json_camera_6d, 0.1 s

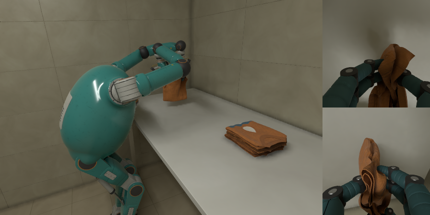R 31 -195 1350, 22 79 57, -42 -45 79, 4, tips 0 -12 143, 12 8 145, -12 9 145. L 144 -223 1416, 4 85 53, 40 47 -79, 6, tips 0 31 144, 12 8 143, -12 8 143. Base. Camera 490, -5 -94 -34
{"right": {"position": [0.031, -0.195, 1.350], "rotation": [-0.881, 0.412, -0.232, -0.419, -0.453, 0.787], "gripper": 0.004, "thumb": [0.000, -0.012, 0.143], "index": [0.012, 0.008, 0.145], "middle": [-0.012, 0.009, 0.145]}, "left": {"position": [0.144, -0.223, 1.416], "rotation": [0.913, -0.247, 0.324, 0.405, 0.466, -0.787], "gripper": 0.006, "thumb": [0.000, 0.031, 0.144], "index": [0.012, 0.008, 0.143], "middle": [-0.012, 0.008, 0.143]}, "base": [0.000, 0.000, 0.000]}

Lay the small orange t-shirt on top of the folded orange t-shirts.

{"right": {"position": [0.033, -0.201, 1.347], "rotation": [-0.880, 0.420, -0.221, -0.420, -0.473, 0.774], "gripper": 0.000, "thumb": [0.000, 0.006, 0.134], "index": [0.012, -0.008, 0.138], "middle": [-0.012, -0.008, 0.138]}, "left": {"position": [0.145, -0.230, 1.413], "rotation": [0.913, -0.257, 0.317, 0.406, 0.486, -0.774], "gripper": 0.000, "thumb": [0.000, 0.012, 0.138], "index": [0.012, 0.018, 0.136], "middle": [-0.012, 0.019, 0.136]}, "base": [0.000, 0.000, 0.000]}
